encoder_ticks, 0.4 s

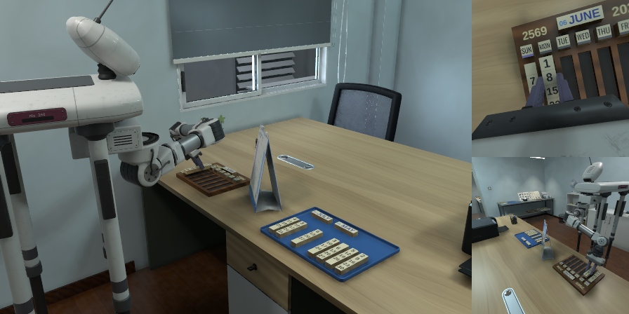R joints -27 97 -106 78 -108 77 96, 594 570 806, 45 12 -88, 25 -97 0, 25. Torso joints 569. Base. Camera 64 -1351 1558, 33 88 -34, 93 -36 -3
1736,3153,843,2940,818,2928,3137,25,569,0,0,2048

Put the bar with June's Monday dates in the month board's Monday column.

1739,3150,840,2945,815,2925,3140,19,569,0,0,2048
